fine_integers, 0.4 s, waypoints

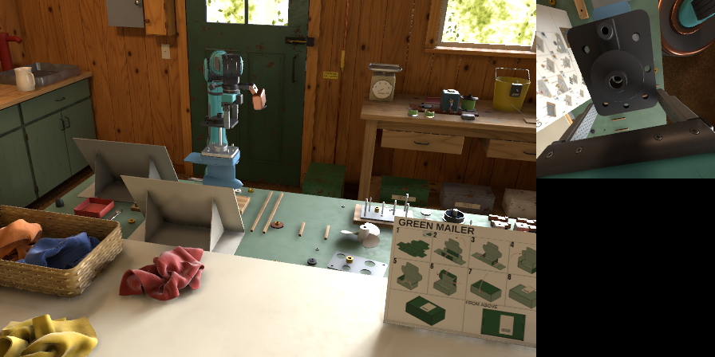R 569 235 384, 1 0 -100, -100 -1 -1, 102. Base. Camera 2323 780 967, -89 -20 -41, -22 97 2
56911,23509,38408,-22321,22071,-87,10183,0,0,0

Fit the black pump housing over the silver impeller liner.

56937,23555,32570,-22328,22078,-119,9262,-1,-4,0
